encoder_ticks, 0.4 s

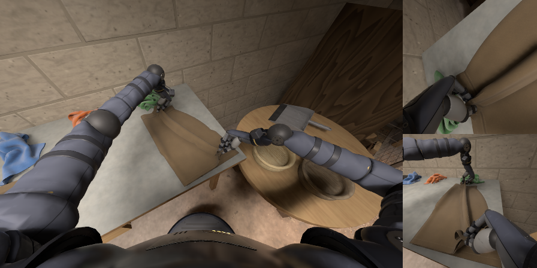R joints 41 59 -61 121 77 -40 35, 417 -88 870, -30 55 -78, 89 46 -1, 0, tips 12 38 124, 21 51 126, 4 53 127, -12 47 121, -28 49 109. L joints 71 14 -60 41 49 -83 -22, 686 231 847, -27 51 -82, -69 49 53, 1, tips 15 -34 125, 21 -50 125, 6 -51 125, -13 -47 122, -28 -88 110. Torso joints 660. Base. Head 0 53. Camera 125 -1 1363, 61 0 -80, 0 -100 0
2517,2721,1352,3426,2920,1593,2449,0,12,38,124,21,51,126,4,53,127,-12,47,121,-28,49,109,2858,2211,1371,2513,2603,1100,1794,1,15,-34,125,21,-50,125,6,-51,125,-13,-47,122,-28,-88,110,660,0,0,2048,2048,2647

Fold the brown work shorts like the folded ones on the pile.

2495,2722,1337,3384,2944,1625,2415,0,19,73,107,19,30,116,5,41,120,-13,48,121,-28,50,109,2853,2199,1369,2488,2599,1119,1787,0,19,-69,108,19,-29,115,5,-43,121,-13,-48,122,-28,-89,110,660,0,0,2048,2047,2647
